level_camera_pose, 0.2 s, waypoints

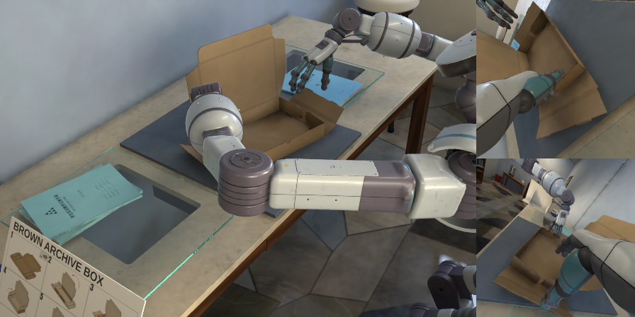R 212 956 1725, -23 96 -17, -76 -28 -58, 113, tips 21 -9 153, 30 123 155, 6 126 155. L -132 1028 1459, -45 89 4, -63 -28 -72, 0, tips 84 -118 99, 33 -101 130, 7 -105 137. Base. Camera 1102, -2 59 81, 100 4 0
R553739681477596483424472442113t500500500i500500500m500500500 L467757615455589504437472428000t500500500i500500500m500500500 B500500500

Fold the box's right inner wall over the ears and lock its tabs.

R557740684476595481424470442095t500511500i500490500m500489500 L467758614454589503437470428000i501500500m499498500
